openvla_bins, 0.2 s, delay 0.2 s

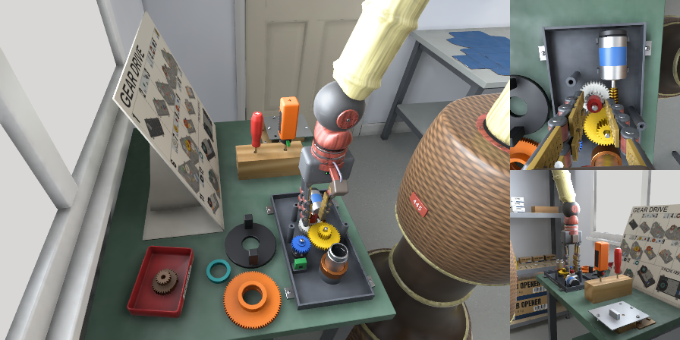R 134 96 696, -2 73 69, 99 -9 12, 30. Base. Camera 617, 2 -73 -69

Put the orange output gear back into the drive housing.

127 116 116 128 128 128 131 128 128 128
